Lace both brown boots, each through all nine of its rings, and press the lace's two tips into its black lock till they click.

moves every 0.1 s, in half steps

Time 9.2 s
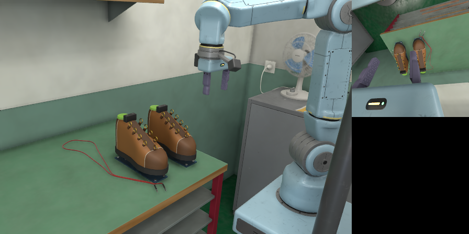C521 R523560445500600500430500429072e605504451

hold
B500504500
B500515500
B500529500
B500542499
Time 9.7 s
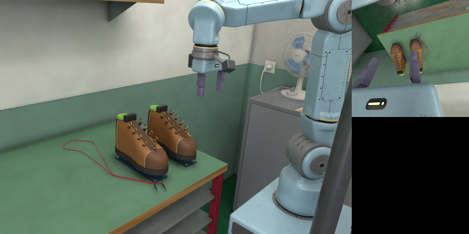C521 R517560438500600500430499429072e600503446

B500551499
B499556499
B499557500
B500553500
B500544499
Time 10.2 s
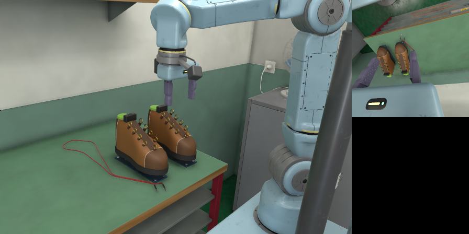C521 R497560417500600500429500429072e580504425

B500534499
B500520500
hold
hold
hold
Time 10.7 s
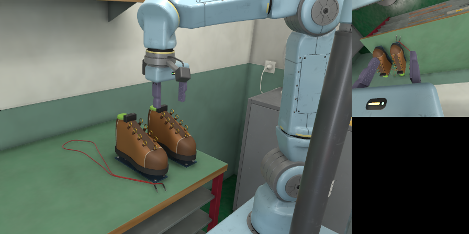C521 R492560412500600500429500429072e573503418

hold
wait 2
R500504500
R500514500e500514500
R500528500e500530500
R500540500e500540500
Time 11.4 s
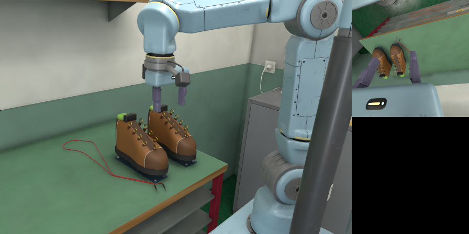C521 R492563412500600500429500429072e573507418

R500548500e500540500
R500548500e500540500
R500546500e500542500
R500540500e500542500
R500540500e500540500
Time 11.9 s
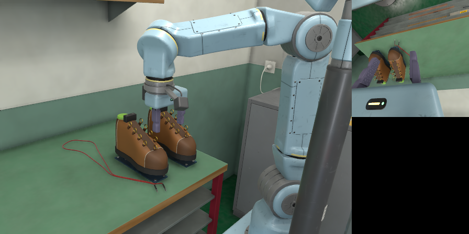C521 R492576412500600500429500429072e573518418

R500540500e500540500
R500540500e500540500
R500538500e500540500
R500538500e500540500
R500540500e500540500
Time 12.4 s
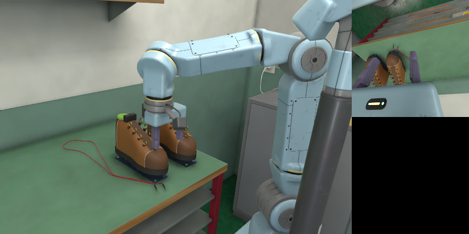C521 R492587412500600500429500429072e573529418

R500538500e500540500
R500538500e500540500
R500532500e500540500
R500522500e501534501
hold
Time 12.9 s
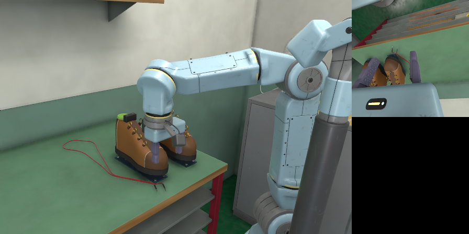C521 R492596412500600500429500429072e573540418

hold
hold
hold
hold
R499514524509514506460
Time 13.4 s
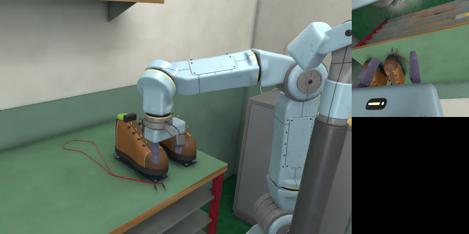C521 R492597413499600501428500430072e573540418

R498528554521530513460
R496542581530542518460
R494554595536550521460
R494560592533548518469
R495566582527538515500
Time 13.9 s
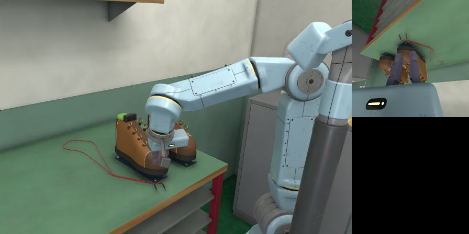C521 R490610435490595531406502465014e574540419

R494576569517524511500
R493580552507510504500
R492578543
R493572535
R496556527501500501500
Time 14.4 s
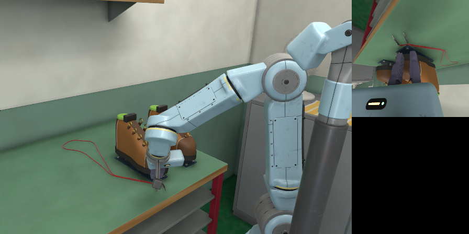C521 R488631449490592537404500472014e563541420

R497542520
R497522511
hold
R500500500
hold
hold
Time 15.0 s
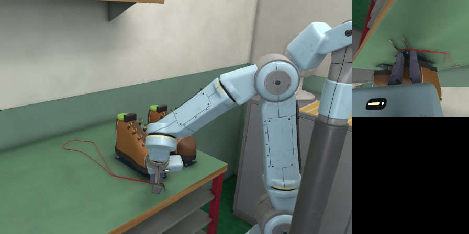C521 R488635451489592538404500472014e559542420

R500510503500496500500
R501520507499492499500
R503526508499490499500
R501524507500490500500
R500516506
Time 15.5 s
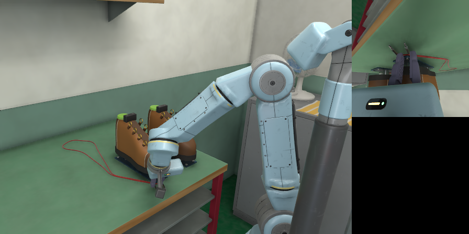C521 R488641453487592536406500465014e557542421

hold
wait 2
R501502499
R501508499
R500510500
R500510500
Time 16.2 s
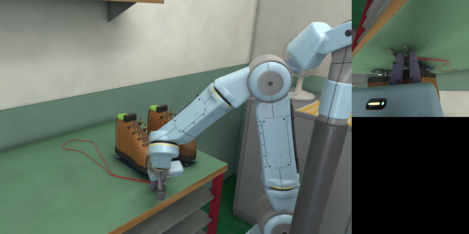C521 R488642453487592536406500465014e556542421

R500510500
R500512500
R500500500
hold
hold
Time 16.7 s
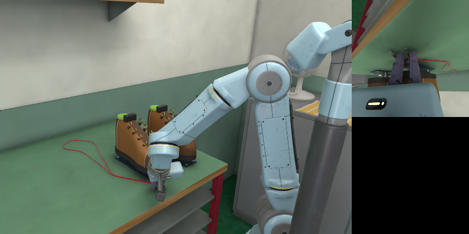C521 R488643453487592536406500465014e555542421

hold
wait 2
R503500497
R506500494
R506500494
hold
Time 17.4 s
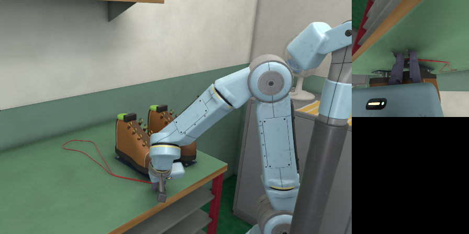C521 R489643452487592536406500465014e556542421

R500502500
R500502500500500500486
hold
hold
hold
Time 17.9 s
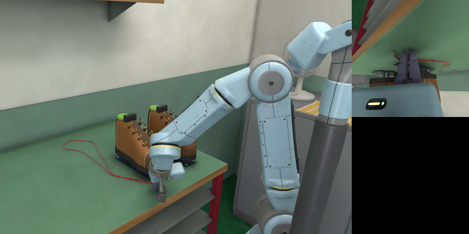C521 R489643452487592537406500465005e556542421

hold
hold
hold
hold
R499494493500484500500
R498488487500466500500
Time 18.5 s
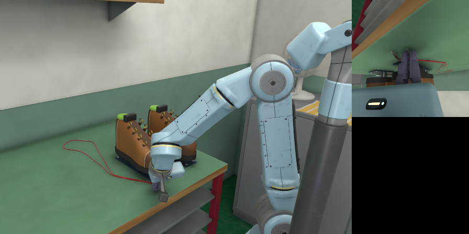C521 R489642451484592535409500457004e557542421

R501492482500454500500
R500500480499450501500
R500506486499464501500
R501510493500482500500
hold
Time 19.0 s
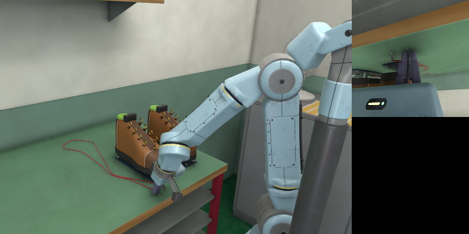C521 R489643447473592528427500431004e562541421

R500502500500498500510
R500500500500500500507
R500500500
hold
hold
hold
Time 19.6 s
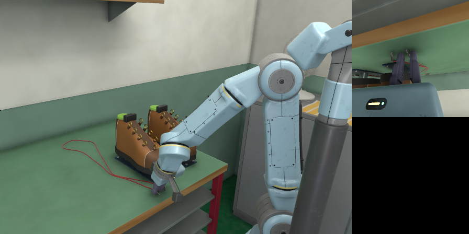C521 R489643447473592528427500431013e562541421

R490500507490500490500
R480500514480500480500
R482502513477500478500
R492502506479500479500
R497502503487500487500
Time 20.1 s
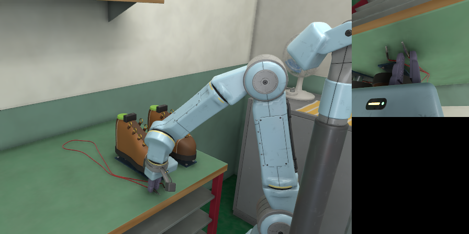C521 R486643449488598513427500431013e554543424

R500504500496500496500
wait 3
R500502503
hold
hold
R500502503
R500502503500500500487
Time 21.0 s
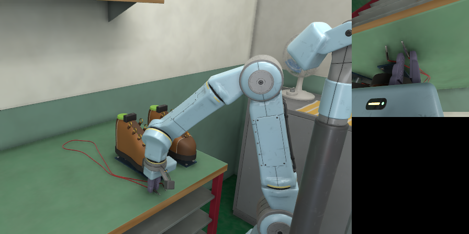C521 R486643449490599511427500431013e553543425

hold
hold
hold
hold
hold
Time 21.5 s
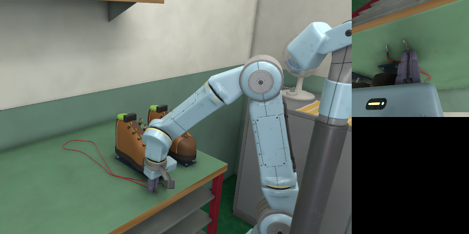C521 R486643450490599511427500431004e553543425

hold
hold
R501496493
R503486486
R506464486
R503442491
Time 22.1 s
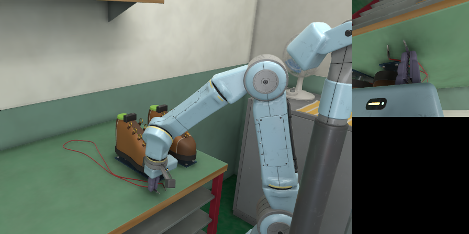C521 R487640448490599511427500431004e556542424

R500422497
R497410500501496501500
R496418504507478504500
R492436509514458508500
R487458513521436513500
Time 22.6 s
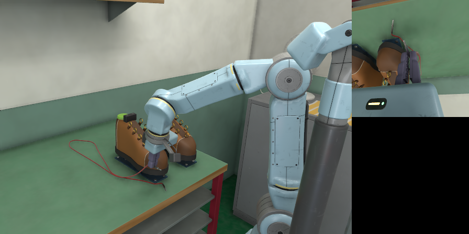C521 R486618448484598514440502420004e568540421

R485472516528420517500
R485482516528418517500
R486484514528420517500
R487486513526428517500
R487486510523434514500e526500511
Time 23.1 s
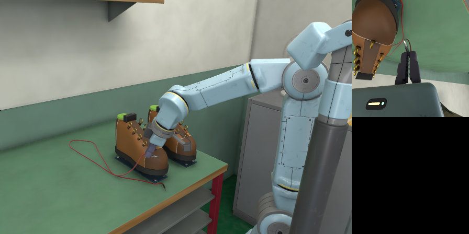C521 R482613452457589517507522403005e577540419

R489486509521436513500e523500522
R489486509521436513500e520500525
R493488510521438513500e519502527
R494492509520446511500e513502524
R496494510516456510500
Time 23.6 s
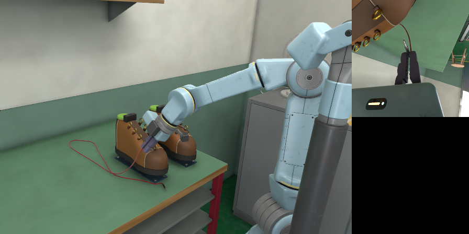C521 R480610454442581505552542425005e581540425

R504498518511466508500
R510504524507478504500
R514508523
R513508518
hold
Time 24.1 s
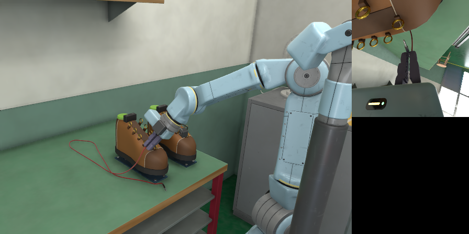C521 R482610459438579499562548438005e582540428

R501502504
hold
hold
hold
R497504503499498501500
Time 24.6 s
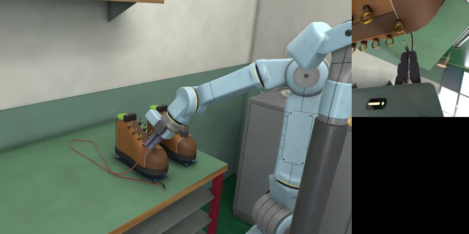C521 R482611460438579499562548438005e582540428

R497508506497496503500
R496512507497496503500
R496512507497496506500
hold
hold
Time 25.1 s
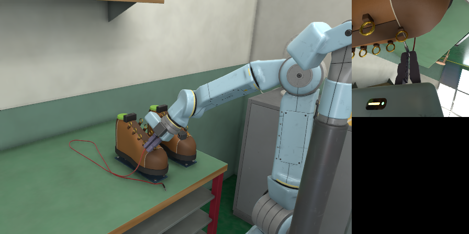C521 R481613461436577495563549439005e579540428

hold
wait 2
R501500504501500499500
R504502507504502496500
R506504508506504494500
R506506511508506491500
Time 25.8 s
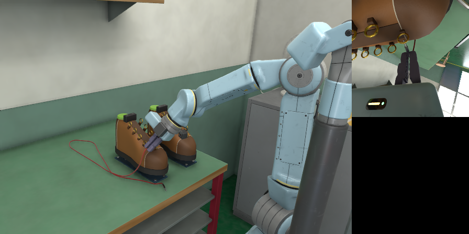C521 R482614463438578498563548439005e579540428

R503508511515512484500
R502510510520516480500
R503510508518514481500
R504506510517512486500
R504504510514510489500
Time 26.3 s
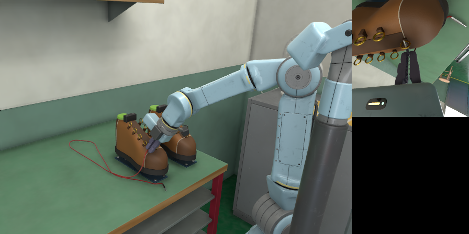C521 R483616466452586518563548439005e576540424

R507502510508506491500
R507502510
R507500507
R507502507
R507502507
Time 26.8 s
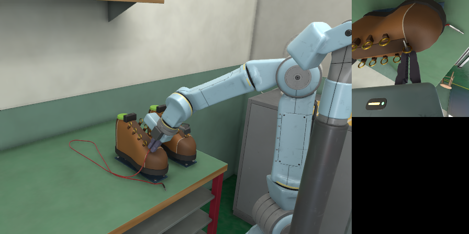C521 R485616468456587522563548439005e575540424

hold
hold
R500500500500500500510
R500500500500500500506
hold
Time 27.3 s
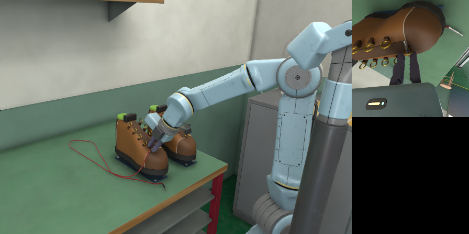C521 R486617468456587522563548439012e576540424

hold
R500500500500502500509
R504492493506506494500
R510480487514510486500
R523480494514510489505
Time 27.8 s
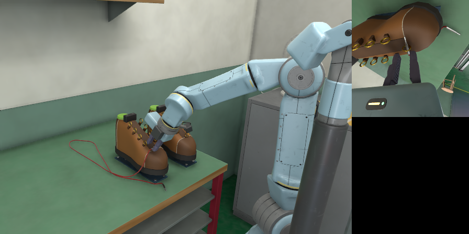C521 R487614467461588529563548439021e577540424

R540500511503502500500
R541518521493494507500
R514534520490492507500
R492534514494494506500
R492518506497498503500
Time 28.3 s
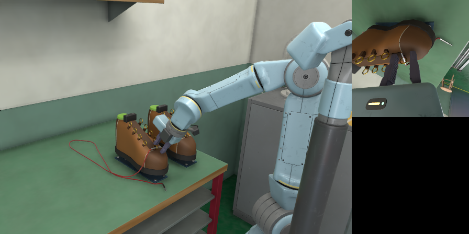C521 R492619471458587525563548439026e580540426

R494500506
R485490513501502499500
R482488516503502497474
R489492509
hold
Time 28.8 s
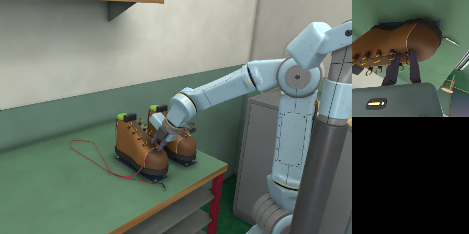C521 R490618473459588525563547439019e576540425

hold
hold
hold
hold
hold
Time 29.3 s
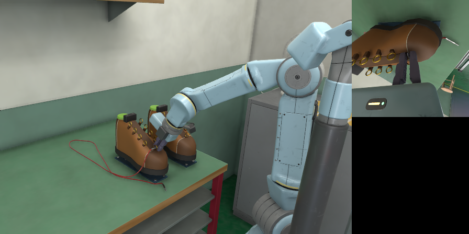C521 R490618473459588525563547439008e576540425

R499500501501500501510
R501500499501500501505
R503500500
R503498500
R499498501
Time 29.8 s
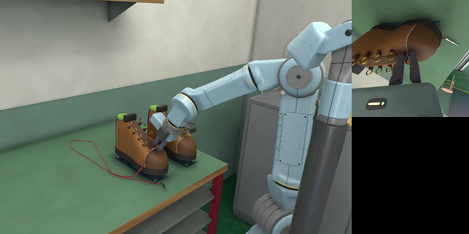C521 R490618473458587526563548439013e577540425

R497498503
R497500503
hold
hold
R500498500500500500487
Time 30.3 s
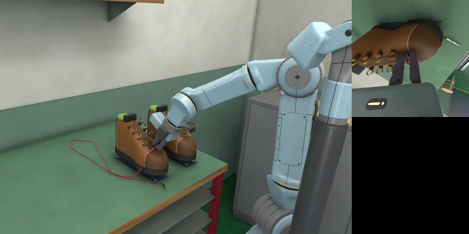C521 R490618473459587526563548439013e576540425

hold
R500500500
hold
hold
hold
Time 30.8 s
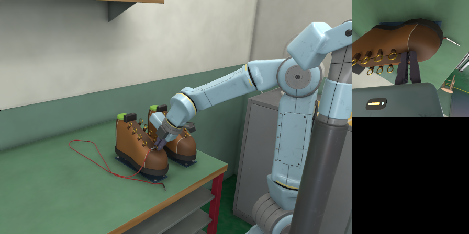C521 R490617473459587526563548439005e576540425

hold
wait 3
R506500503506506494500
R510498507513512487500
R513494510521516479500
R516490510528520474500
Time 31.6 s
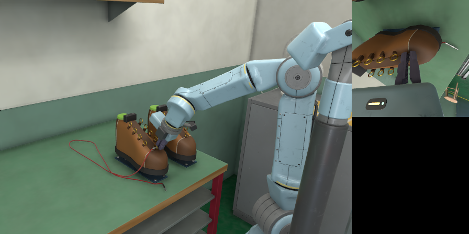C521 R492617475469588537563548439005e575540424

R518488510529522473500
R518484510528520474500
R513478504517512483500
R508470500
R479460507493500496500
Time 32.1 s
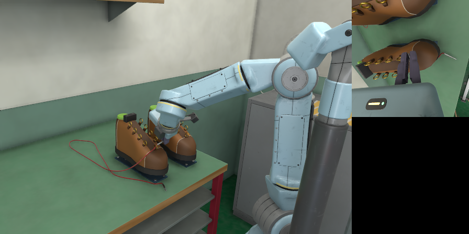C521 R496611476491583556563548439005e572540422

R439452519480498495500
R415450526473496493500
R415448529472496495500e400520508
R417450528472496495500
R427456526473496496500
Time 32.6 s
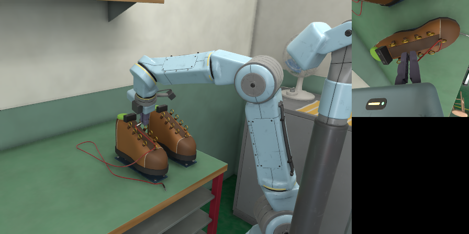C521 R478599482494593537566531432005e548544423

R435462523472496495500
R446478526467494493500
R449486526465494493500
R463494523469496495500
R478508517479498496500
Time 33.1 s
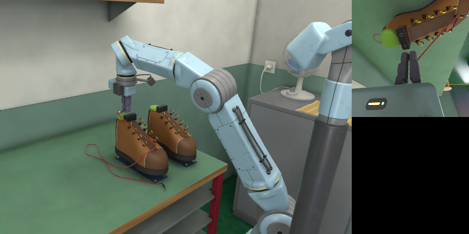C521 R461591489499600505571504430005e525557438

R493514510490498499500
R497508503
R500502500499500501500
hold
hold
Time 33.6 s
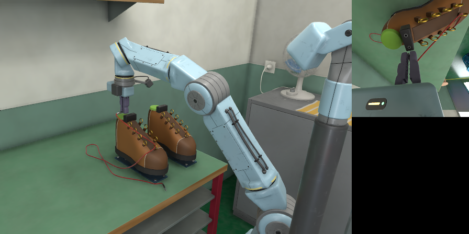C521 R460593490499600500572501430005e523559441

hold
R510506507500500497500
R517510514
R519512515
R514512511
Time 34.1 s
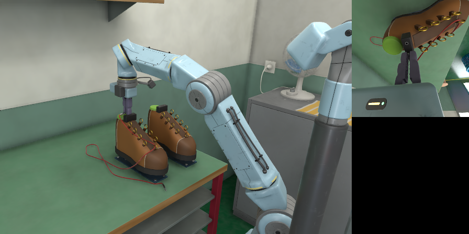C521 R463595493500600500572500430005e524558441

hold
R501502501
hold
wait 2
R500500500500500500510
R500500500500500500507
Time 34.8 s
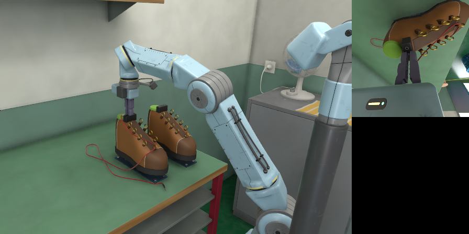C521 R464596493500600500572500430005e525558441

hold
hold
R499500496
R494500489
R487500482
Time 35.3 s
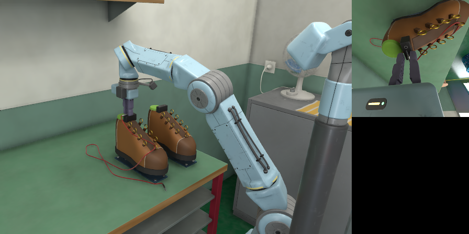C521 R463596492500600500572500430013e525558441

R477500475
R479500479
R487502490
R496502501
hold
